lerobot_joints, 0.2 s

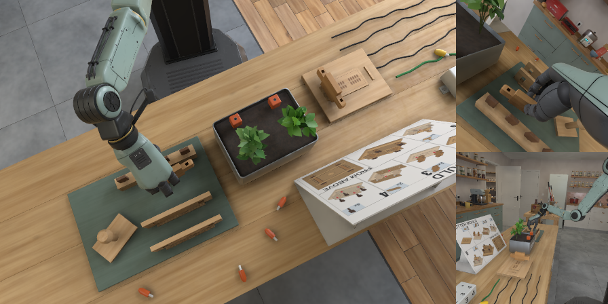R joints 23 24 76 25 -73 -44, 690 -149 94, 0 0 -100, 94 34 0, 11, tips 20 42 148, 28 73 148, 5 72 146, -13 48 80. Torso joints 762. Camera 916 -11 904, -28 4 -96, 26 96 -4
{"j1.pos": 22.6, "j2.pos": 23.9, "j3.pos": 76.3, "j4.pos": 25.1, "j5.pos": -72.7, "j6.pos": -44.4, "grip.pos": 10, "thumb_x.pos": 19.7, "thumb_y.pos": 41.9, "thumb_z.pos": 148.4, "index_x.pos": 28.4, "index_y.pos": 73.2, "index_z.pos": 148.4, "middle_x.pos": 5.0, "middle_y.pos": 71.7, "middle_z.pos": 145.6, "ring_x.pos": -13.4, "ring_y.pos": 48.3, "ring_z.pos": 79.5, "t1.pos": 761.9}

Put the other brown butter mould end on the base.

{"j1.pos": 22.1, "j2.pos": 23.2, "j3.pos": 85.4, "j4.pos": 25.0, "j5.pos": -80.9, "j6.pos": -42.2, "grip.pos": 0, "thumb_x.pos": 19.2, "thumb_y.pos": 51.7, "thumb_z.pos": 145.4, "index_x.pos": 28.1, "index_y.pos": 68.7, "index_z.pos": 147.1, "middle_x.pos": 5.3, "middle_y.pos": 67.0, "middle_z.pos": 143.6, "ring_x.pos": -13.7, "ring_y.pos": 48.3, "ring_z.pos": 78.8, "t1.pos": 761.9}
